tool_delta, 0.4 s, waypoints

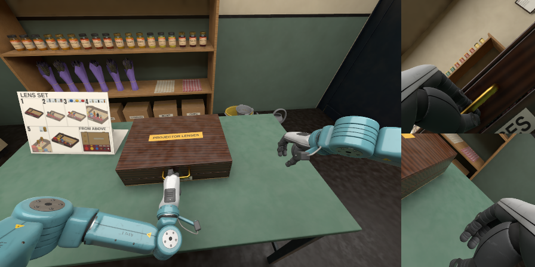R 289 412 333, 0 100 0, -8 0 100, 28, tips 15 25 125, 21 68 125, 4 68 125. L -96 518 328, -8 59 80, 6 81 -59, 0, tips 15 -43 123, 20 -51 126, 4 -45 122. Base. Head -5 42. Camera 595, 0 67 74, 100 0 0

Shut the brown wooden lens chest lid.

R500500500500500500499t500500500i500500500m500500500 L500500499499500500500t504483493i500516493m500502499 E501500
